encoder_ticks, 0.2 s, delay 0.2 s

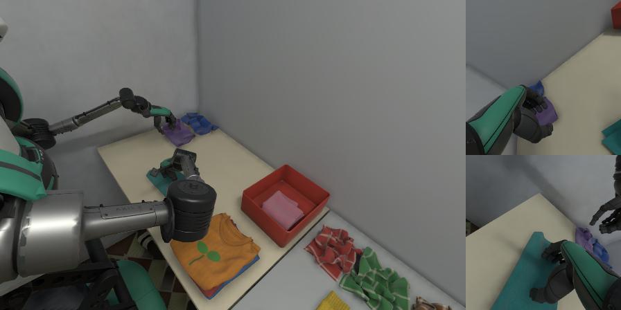R joints 73 16 -102 78 97 -35 -39, 428 102 28, 1 2 -100, -1 100 2, 67, tips 15 6 124, 21 87 125, 4 88 125, -13 89 122, -28 90 109. L joints 12 36 -7 112 25 -68 20, 525 289 139, 14 0 -99, -99 -1 -14, 31, tips 15 -24 124, 21 -70 125, 4 -69 125, -12 -70 121, -27 -73 109. Torso joints 310. Base. Camera 166 -516 707, 54 55 -63, 76 -65 8
2882,2235,883,2939,3157,1648,1604,67,15,6,124,21,87,125,4,88,125,-13,89,122,-28,90,109,2184,2457,1966,3318,2327,1269,2276,31,15,-24,124,21,-70,125,4,-69,125,-12,-70,121,-27,-73,109,310,0,0,2048

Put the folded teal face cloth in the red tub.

2871,2234,885,2928,3159,1651,1590,67,15,5,124,21,87,125,4,88,125,-13,88,122,-28,90,109,2184,2457,1966,3318,2327,1269,2276,30,15,-24,124,21,-69,125,4,-69,125,-12,-71,121,-27,-72,109,310,0,0,2048
